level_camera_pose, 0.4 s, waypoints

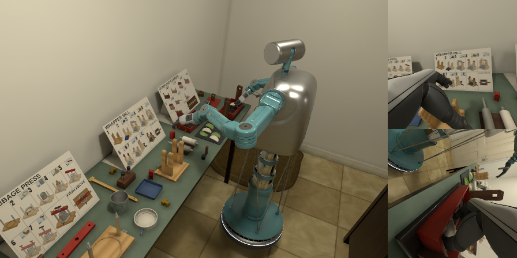R 411 1136 2043, -53 79 32, -46 6 -89, 25, tips 14 19 125, 15 75 125, 6 43 68. L 13 899 1341, -3 87 50, 100 0 6, 96, tips 15 12 123, 21 -106 124, 4 -106 125. Base. Camera 1175, 4 56 83, 100 -7 0
R603784761447579532454506411025t500500500i500500500m500500500 L503725585497587550600500506096t500500500i500500500m500500500 B500500500

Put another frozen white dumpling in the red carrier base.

R603782761446578531454503411027t500498500i500501500m500500505
